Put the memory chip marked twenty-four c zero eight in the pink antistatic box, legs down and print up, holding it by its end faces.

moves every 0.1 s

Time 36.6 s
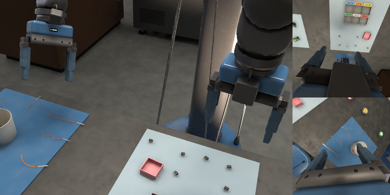C538 R440600393491585448419463454094e496564484 L541591345500600500412500548094e579558411

L500500500500500500480
L496502505497500501500
L489504512493500504460
L480509522487499507500
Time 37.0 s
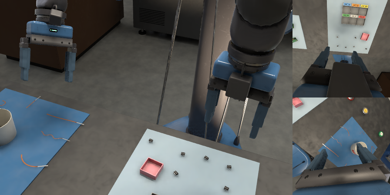C538 R440600393491585448419463454094e496564484 L538592347497600495412500548073e581560415

L471514532482499509461
L466517538479499510500
L464520539479499511500
L463523537480499511500
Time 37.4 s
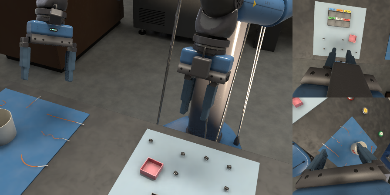C538 R440600393491585448419463454094e496564484 L522601365483591462411502545034e591564435

L463527535481499511500
L465532531484500510500
L467536526486500509500
L473535517489500507500
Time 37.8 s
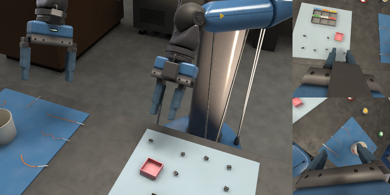C538 R440600393491585448419463454094e496564484 L507615377472576441410501544034e598564440

L481532508493500505500
L489523502496500503500
L495512499
L499505499
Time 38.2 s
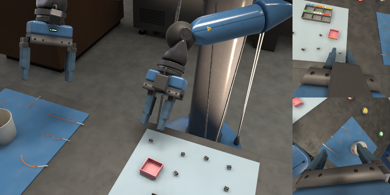C538 R440600393491585448419463454094e496564484 L503623378470572437410500544034e595564439

L500502499
hold
hold
L500500500
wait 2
L500500500500500500484
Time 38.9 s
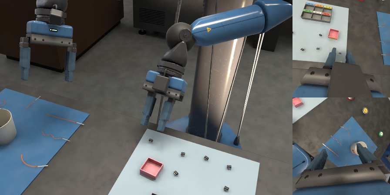C538 R440600393491585448419463454094e496564484 L503624378470572438410500544034e595564439

L499504499
L499509497500501500500
L498512495500502500500
L497514495500503500500
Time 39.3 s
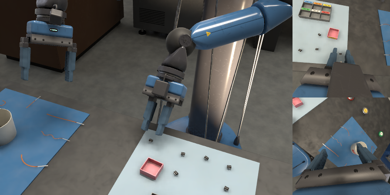C538 R440600393491585448419463454094e496564484 L502628376469572438411500545021e593564438

L497513496
L499510497
L499506498
hold
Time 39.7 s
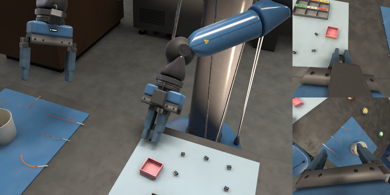C538 R440600393491585448419463454094e496564484 L501632375468572439412500547018e591564437

L500501500
L500500500500500500490
hold
hold
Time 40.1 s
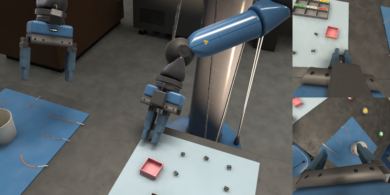C538 R440600393491585448419463454094e496564484 L501632375468572438412500547018e591564437

hold
hold
hold
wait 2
L500491500
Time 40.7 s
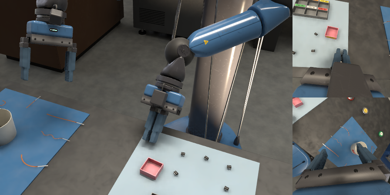C538 R440600393491585448419463454094e496564484 L501632375468572439412500547009e591564437

L500482498
L501477492
L501476483500501500500
L500484473
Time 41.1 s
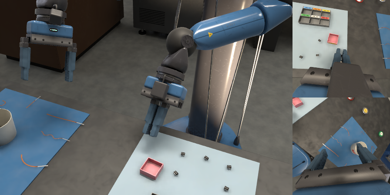C538 R440600393491585448419463454094e496564484 L501624372467572439412500547009e593564438

L500494467500501500500
L500502468
L500507473500501500500
L500506484
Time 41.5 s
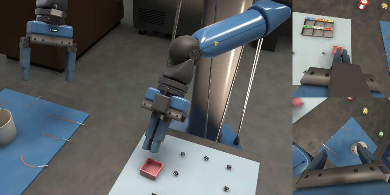C538 R440600393491585448419463454094e496564484 L501623357466572440413500549009e588564434

L500504494
L500502499
hold
hold
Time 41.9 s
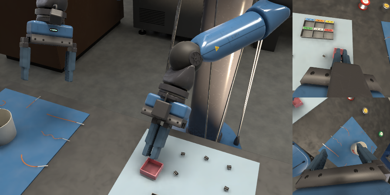C538 R440600393491585448419463454094e496564484 L501625355466572440413500549009e587564433

L500500500
hold
hold
hold
L500502496
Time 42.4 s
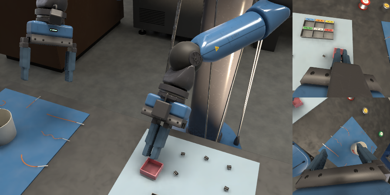C538 R440600393491585448419463454094e496564484 L501625355466572440413500549009e587564433

L500505492
L500510493
L500514496
L501513498
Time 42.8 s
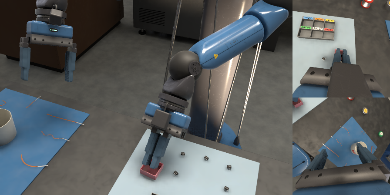C538 R440600393491585448419463454094e496564484 L501630353466572440413500549009e585563431

L501509499
L500506500
hold
hold
hold
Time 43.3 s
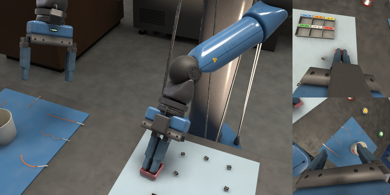C538 R440600393491585448419463454094e496564484 L501632352466572440413500549009e584563430

L501500500500501500504
hold
hold
L500500501
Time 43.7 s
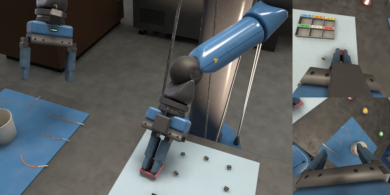C538 R440600393491585448419463454094e496564484 L502632352466572440413500550013e584563431

L500499501
L500498500
L500495500
L500491500
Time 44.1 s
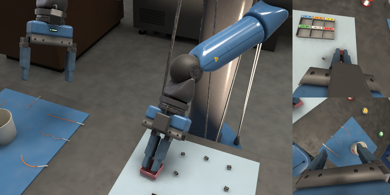C538 R440600393491585448419463454094e496564484 L502630353466572440413500550013e584563431

L501485501
L502478504
L505472509500499500540
L509469515500499500540
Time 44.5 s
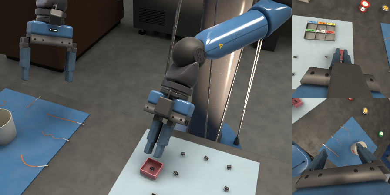C538 R440600393491585448419463454094e496564484 L503620355466572440413500549013e588564434

L510468518500500500540
L511471519500500500540
L510478516500500500540
L506487510500500500540
